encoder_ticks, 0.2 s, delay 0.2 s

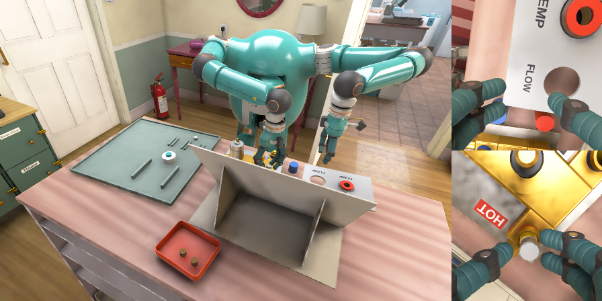R joints 112 21 -83 65 98 -84 -60, 521 71 924, 0 0 -100, -60 80 0, 23, tips 0 -21 145, 12 19 147, -12 20 147. L joints 106 74 -81 103 -78 86 52, 487 245 979, 0 0 -100, 100 0 0, 36, tips 0 27 145, 12 -26 146, -12 -26 147. Torso joints 446. Base. Camera 1174 78 1460, -78 -19 -60, -24 97 1
3321,2284,1107,2786,3168,1087,1367,23,0,-21,145,12,19,147,-12,20,147,3259,2892,1122,3224,1163,3021,2639,36,0,27,145,12,-26,146,-12,-26,147,446,0,0,2048

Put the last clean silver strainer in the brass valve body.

3359,2338,1123,2843,3202,1054,1399,24,0,-21,145,12,19,146,-12,20,147,3257,2890,1121,3223,1162,3020,2639,37,0,27,145,12,-26,146,-12,-26,147,447,0,0,2048
